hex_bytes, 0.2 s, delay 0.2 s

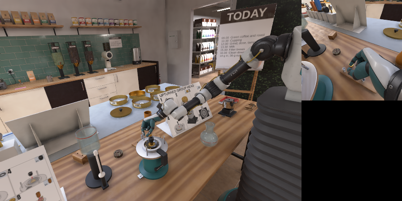R -67 497 699, -31 79 -53, -85 1 52, 0, tips 16 36 122, 17 57 123, 6 44 73, -10 41 65, -21 40 58. Base. Camera 1380, -3 37 93, 100 7 0

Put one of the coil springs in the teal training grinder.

7F77FD807800800800E0B800800800800800800800800800800800800800800800800800800
